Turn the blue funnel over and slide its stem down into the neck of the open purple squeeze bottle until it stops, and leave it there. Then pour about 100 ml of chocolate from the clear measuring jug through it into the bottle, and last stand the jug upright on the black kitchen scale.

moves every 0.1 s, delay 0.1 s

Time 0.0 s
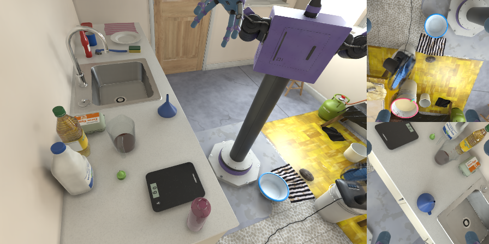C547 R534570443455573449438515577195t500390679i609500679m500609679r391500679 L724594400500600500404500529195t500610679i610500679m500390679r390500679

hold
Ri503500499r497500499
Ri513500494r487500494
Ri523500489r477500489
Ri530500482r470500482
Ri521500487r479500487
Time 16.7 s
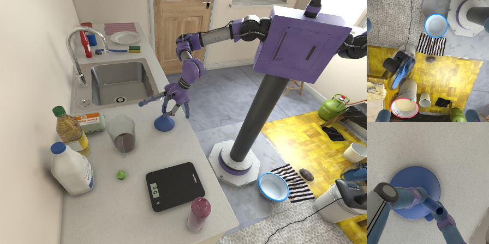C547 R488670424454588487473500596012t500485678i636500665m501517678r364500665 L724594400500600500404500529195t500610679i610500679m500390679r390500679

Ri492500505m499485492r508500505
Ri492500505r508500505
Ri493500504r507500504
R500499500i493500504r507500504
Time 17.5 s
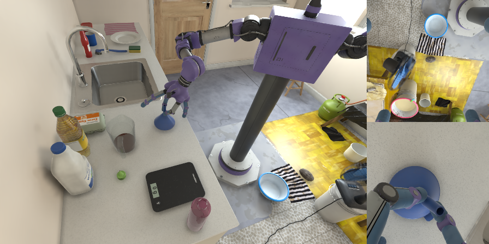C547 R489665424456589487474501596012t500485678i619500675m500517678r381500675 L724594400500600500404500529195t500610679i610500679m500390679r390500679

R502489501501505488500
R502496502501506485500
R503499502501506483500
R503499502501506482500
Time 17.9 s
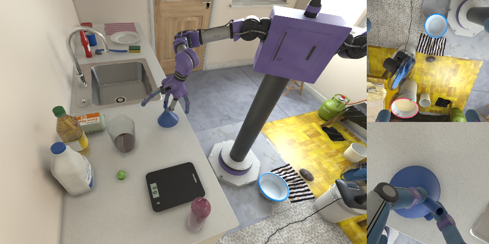C547 R490662425475596491482504598012t500485678i617500676m500517678r383500676 L724594400500600500404500529195t500610679i610500679m500390679r390500679

R504499502501507482500
R504499502501507483500
R503499502501507483500
R503499502501507483500
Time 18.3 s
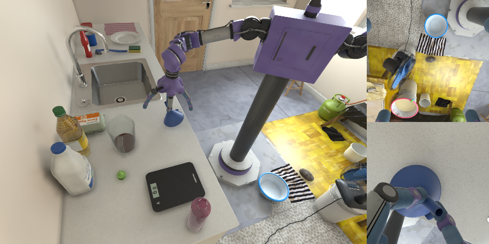C547 R493662426500600494493506600012t500485678i617500676m500517678r383500676 L724595400500600500404500529195t500610679i610500679m500390679r390500679

R503499502500506483500
R504500502500506483500
R504500502501507483500
R504500502501507483500
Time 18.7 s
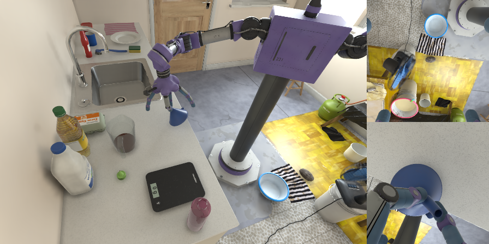C547 R496662426524597493504506600012t500485678i617500676m500517678r383500676 L724594400500600500404500529195t500610679i610500679m500390679r390500679

R503500502501506484500
R503500503501506484500
R503501502501506485500
R503501502501505488500
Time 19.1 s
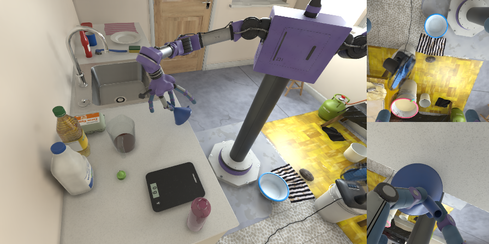C547 R498661427546589491515502599012t500485678i617500676m500517678r383500676 L724595400500600500404500529195t500610679i610500679m500390679r390500679

R502500502501503491500
R501500501500502494500
hold
hold
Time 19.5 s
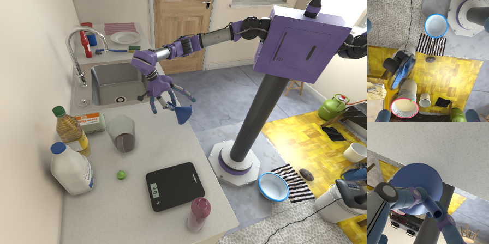C547 R498661428553584490518500598012t500485678i617500676m500517678r383500676 L724594400500600500404500529195t500610679i610500679m500390679r390500679

hold
R499500500
R495503501
R489507502
R481509503
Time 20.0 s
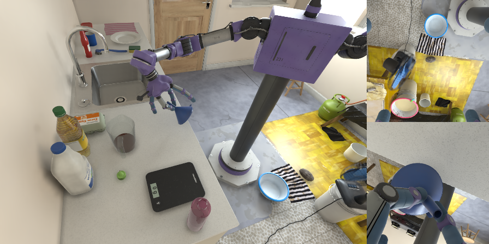C547 R497662428553584490518500598012t500485678i617500676m500517678r383500676 L724595400500600500404500529195t500610679i610500679m500390679r390500679

R475509505501500500500
R474508505
R476507504
R478507504501500503500
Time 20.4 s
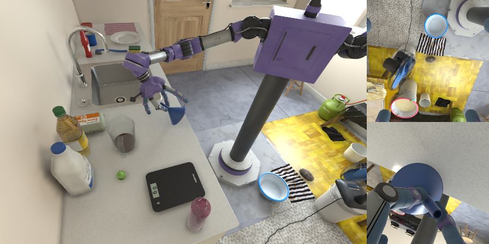C547 R487666430554584490518500598012t500485678i617500676m500517678r383500676 L724595400500600500404500529195t500610679i610500679m500390679r390500679

R480507504501500506500
R484506503501500507500
R487505502501500508500
R489505502502500508500
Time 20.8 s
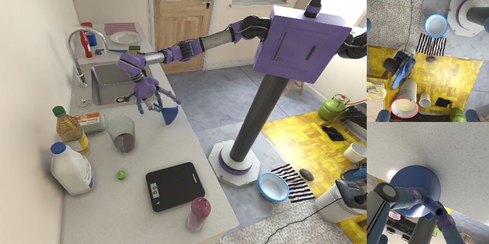C547 R479669431548587491518500598012t500485678i617500676m500517678r383500676 L724594400500600500404500529195t500610679i610500679m500390679r390500679

R490505502502500508500
R491506502501500508500
R492507501501500509500
R493507501502500509500
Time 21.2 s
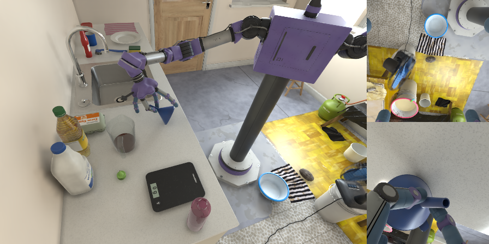C547 R474671432537593493518500598012t500485678i617500676m500517678r383500676 L724595400500600500404500529195t500610679i610500679m500390679r390500679

R494507501502500509500
R494507501501500509500
R494506501501500509500
R494507501502500509500
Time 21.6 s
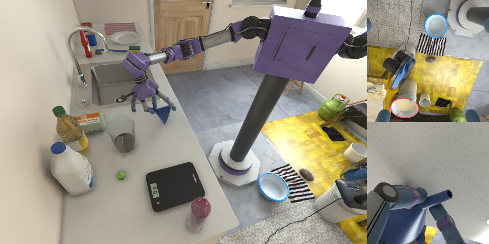C547 R471674433525597496518500598012t500485678i617500676m500517678r383500676 L724594400500600500404500529195t500610679i610500679m500390679r390500679

R495507501502500508500
R496508501501500508500
R495508501501500509500
R496508501501500509500
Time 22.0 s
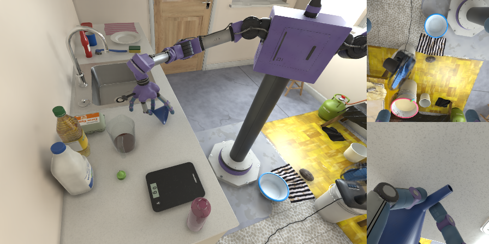C547 R469678433513599498518500598012t500485678i617500676m499517678r383500676 L724594400500600500404500529195t500610679i610500679m500390679r390500679

R496508500501500508500
R496509501501500508500i499500501m501485491r501500501
R497510500501500507500
R497510500501500506500
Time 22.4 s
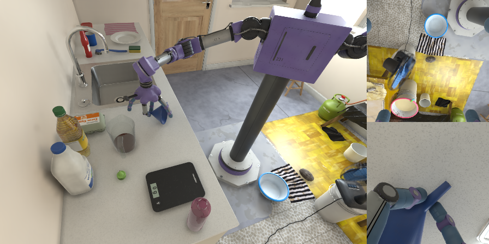C547 R466681433501600500518500598012t500485678i616500677m499516678r384500677 L724595400500600500404500529195t500610679i610500679m500390679r390500679

R498509500501500505500
hold
hold
hold
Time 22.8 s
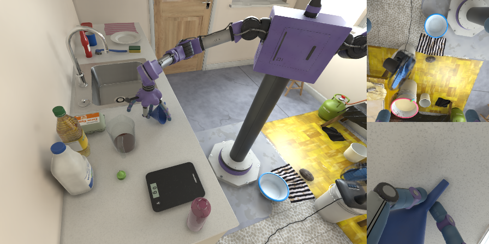C547 R466684434495600501518500598012t500485678i616500677m500516678r384500677 L724594400500600500404500529195t500610679i610500679m500390679r390500679

hold
Rt500505498m501492496
Rt500501500m500499500
Rt500498500m500502500
Rt500496499m500504499
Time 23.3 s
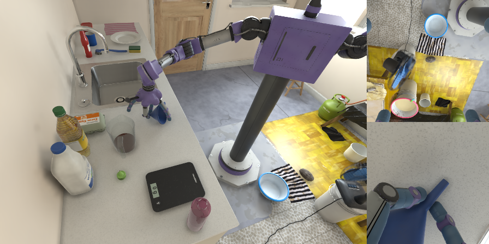C547 R466684434495600501518500598014t500483679i616500677m500517679r384500677 L724594400500600500404500529195t500610679i610500679m500390679r390500679

Rt500489499i509500496m500510499r491500496
Rt500478500i517500491m500523500r483500491
Rt500470501i520500488m500532501r480500488
Rt500470501i518500487m500537501r482500487
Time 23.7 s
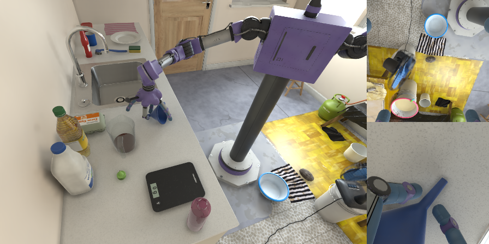C547 R466684434495600501518500598048t500466678i628500671m500533678r372500671 L724594400500600500404500529195t500610679i610500679m500390679r390500679

Rt500467501i513500490m500538501r487500490
Rt500472500i508500493m500528500r491500493
Ri505500496
Rr498500498
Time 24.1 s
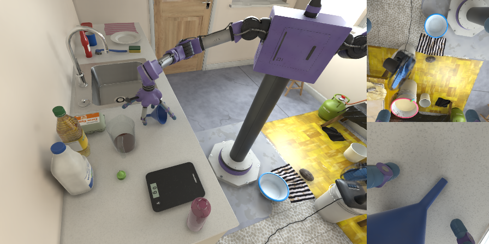C547 R466684434495600501518500598129t500426679i644500659m500575679r355500659 L724594400500600500404500529195t500610679i610500679m500390679r390500679

hold
Rt500499500r499500499
Rr496500497
hold
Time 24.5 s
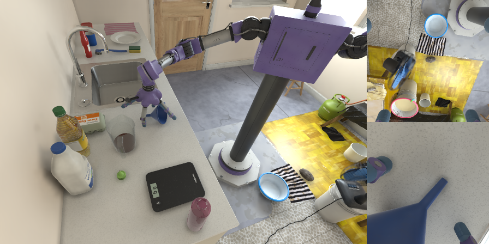C547 R466684434495600501518500598137t500422679i646500658m500578679r356500660 L724594400500600500404500529195t500610679i610500679m500390679r390500679

R501498500r499500499
R504494499500500501500
R508488498501500502500
R512483498501500503500
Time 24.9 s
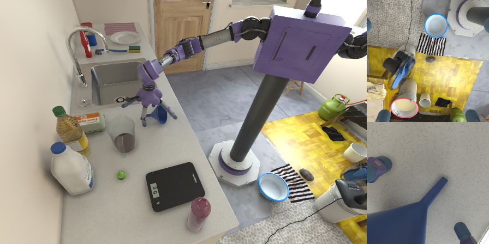C547 R467683433494600501518500598137t500421679i646500658m500578679r354500658 L724594400500600500404500529195t500610679i610500679m500390679r390500679

R513482498500500503500
R510486499500500502500
R506491499
R503496499501500500500
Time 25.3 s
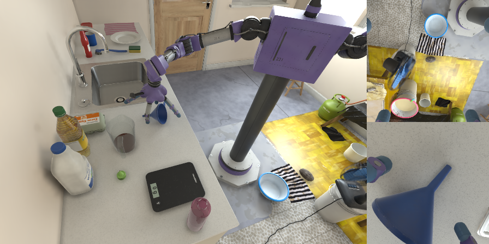C547 R471676433490599501518500598137t500421679i646500658m500578679r354500658 L724594400500600500404500529195t500610679i610500679m500390679r390500679

hold
hold
hold
R502501500499500501500t500497500m500504500
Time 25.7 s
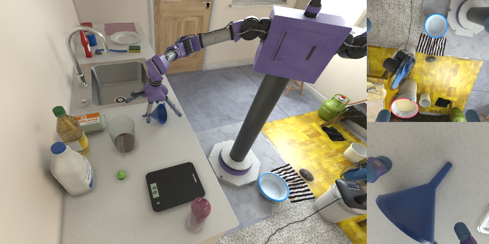C547 R472675432490599502518500598137t500421679i646500658m500578679r354500658 L724594400500600500404500529195t500610679i610500679m500390679r390500679

R506503499498501503500
R510504499497502506500
R513505498496503507500
R515506498495503508500
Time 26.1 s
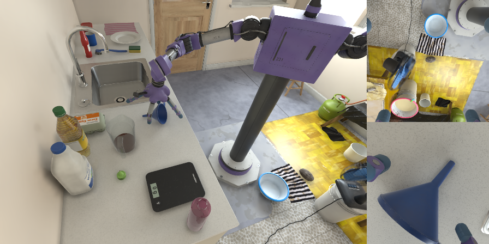C547 R475677432484599499520504598143t500419679i646500658m500581679r354500658 L724595400500600500404500529195t500610679i610500679m500390679r390500679

R516506497495503508500
R517504497496503507500
R516502497497502506500
R513500497498502505500
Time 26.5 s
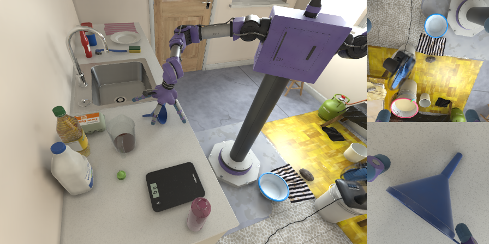C547 R481679431472596495524512596143t500419679i646500658m500582679r354500658 L724595400500600500404500529195t500610679i610500679m500390679r390500679

R510500498499501504500
R506500498
hold
hold
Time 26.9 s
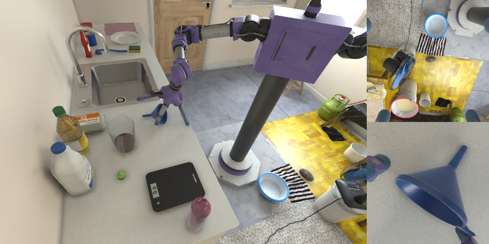C547 R485679430467594494524515596143t500419679i646500658m500582679r354500658 L724594400500600500404500529195t500610679i610500679m500390679r390500679

hold
Rt500507500m500494500
Rt500513500m500488500
Rm500488500
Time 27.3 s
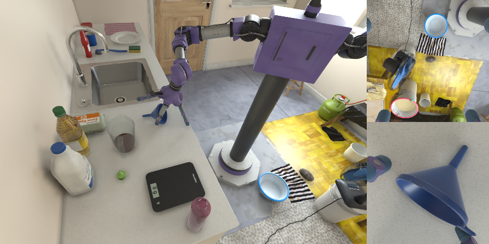C547 R484679430468594494524515596131t500426679i646500658m500576679r354500658 L724595400500600500404500529195t500610679i610500679m500390679r390500679

Rt500507500m500488500
Rt500511500m500488500
Rt500511500m500488500
Rt500502500m500499500
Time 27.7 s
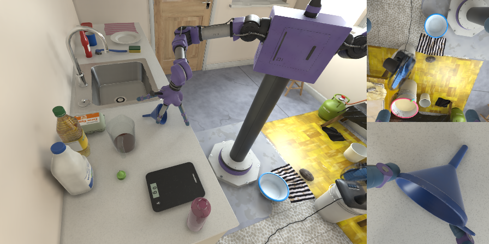C547 R484679430468594494524515596109t500436679i646500658m500565679r354500658 L724594400500600500404500529195t500610679i610500679m500390679r390500679

Rt500503499i499500501m500492499r502500502
Rt500508498i495500504m500484497r506500505
Rt500513497i492500507m500479495r507500506
Ri492500506m500480496r508500506
Rt500515497i492500506m500479496r508500506
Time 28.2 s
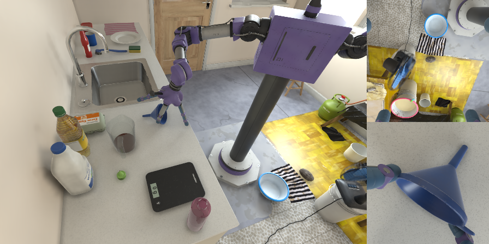C547 R484679430468594494524515596106t500437679i640500663m500562678r360500663 L724594400500600500404500529195t500610679i610500679m500390679r390500679

Ri492500506r508500506
Ri492500505r508500505
Ri492500505r508500505
R500499500500501500500i493500504r507500504
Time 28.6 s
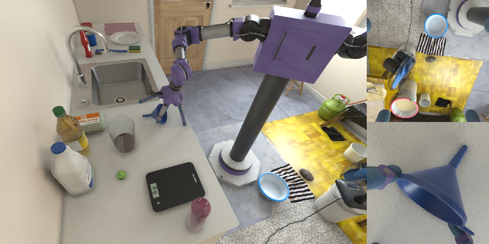C547 R484679430468594494524515596105t500437678i629500670m499562678r371500670 L724594400500600500404500529195t500610679i610500679m500390679r390500679

R499493498500502499500i492500504r508500504
R498485495499503496500
R498475490498505493500i494500503r506500503
R497467485497508491500i494500503m501479496r506500503
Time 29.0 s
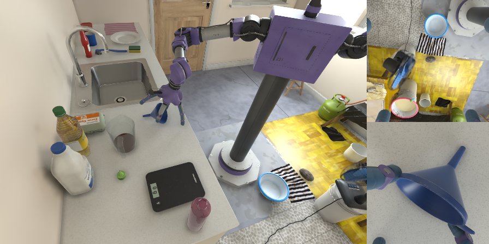C547 R484674429471596494528515595104t500438678i621500675m499562678r379500675 L724594400500600500404500529195t500610679i610500679m500390679r390500679

R500467477495510491500
R504471471494511492500
R508475464493512492500
R512477456491514493500
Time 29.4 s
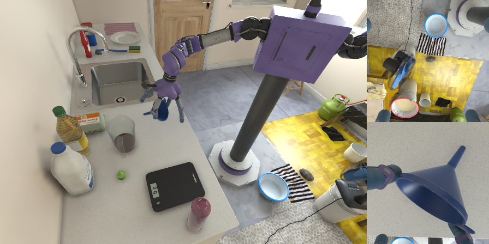C547 R485661418483598489544517588104t500438678i616500677m500561679r384500677 L724594400500600500404500529195t500610679i610500679m500390679r390500679

R514478451490515494500
R515478450490515494500
R515477450490515494500
R515477451490515494500
